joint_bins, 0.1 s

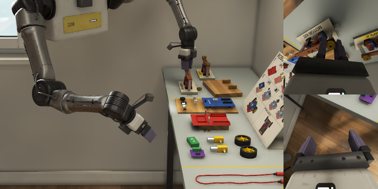R joints 33 13 -15 71 59 -88 112, 596 -153 905, 6 66 -74, 99 -15 -5, 94. L joints 37 100 -84 115 75 -45 28, 239 555 920, 0 0 -100, -11 99 0, 25. Torso joints 440. Base. Camera 1554 -1152 1557, -65 68 -35, 72 69 0

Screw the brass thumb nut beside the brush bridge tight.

128 128 128 128 128 128 128 255 125 128 131 128 128 129 88 1 128 128 128 128
